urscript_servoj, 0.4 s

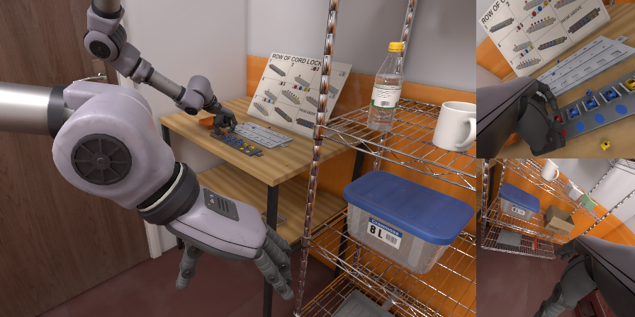R joints -58 0 137 0 -42 0, 167 -271 969, 0 0 -100, 100 0 0, 96, tips 15 -12 123, 26 105 124, 5 106 125, -16 106 122, -40 102 103. L joints -28 31 78 -10 -26 67, 267 549 817, 0 0 -100, -78 -62 0, 9, tips 16 -30 108, 22 -64 109, 5 -44 74, -11 -40 66, -27 -38 59. Torso joints 638. Base. Camera 131 -546 1273, 15 88 -45, 98 -17 -1
servoj([-1.0100, -0.0011, 2.3925, -0.0007, -0.7373, 0.0000]) # right
rq_move(0) # right
set_thumb([0.015, -0.012, 0.123]) # right
set_index([0.026, 0.105, 0.124]) # right
set_middle([0.005, 0.106, 0.125]) # right
set_ring([-0.016, 0.106, 0.122]) # right
set_little([-0.040, 0.102, 0.103]) # right
servoj([-0.4844, 0.5399, 1.3652, -0.1706, -0.4577, 1.1758]) # left
rq_move(231) # left
set_thumb([0.016, -0.030, 0.108]) # left
set_index([0.022, -0.064, 0.109]) # left
set_middle([0.005, -0.044, 0.074]) # left
set_ring([-0.011, -0.040, 0.066]) # left
set_little([-0.027, -0.038, 0.059]) # left
set_torso([0.638])
set_base([0.000, 0.000, 0.0000])

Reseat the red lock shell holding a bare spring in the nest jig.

servoj([-0.4832, 0.5387, 1.3637, -0.1723, -0.4573, 1.1759]) # left
rq_move(253) # left
set_thumb([0.016, -0.036, 0.108]) # left
set_index([0.022, -0.059, 0.109]) # left
set_base([0.000, 0.000, -0.0003])
